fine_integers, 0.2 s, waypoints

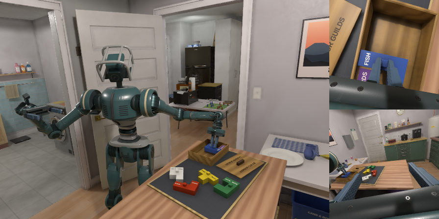R 442 -192 428, 17 98 -7, 98 -17 3, 110. L -62 612 76, 33 -16 -93, -45 -90 0, 15. Base. Camera 1216 635 685, -93 -26 -26, -26 97 -5
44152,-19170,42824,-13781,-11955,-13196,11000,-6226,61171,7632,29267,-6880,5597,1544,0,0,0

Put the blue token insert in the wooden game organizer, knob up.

44152,-19175,42823,-13781,-11954,-13196,11000,-6226,61171,6432,29274,-6878,5585,738,4,-5,1
